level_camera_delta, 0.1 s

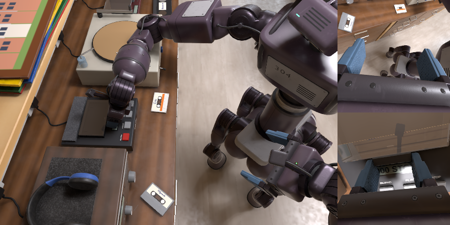R -212 821 524, -34 94 1, 3 0 100, 60. L 200 513 225, -52 58 62, 57 -31 76, 94. Camera 892, 0 83 55, 100 0 0

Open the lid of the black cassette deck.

R500497501500500500495 L500500500
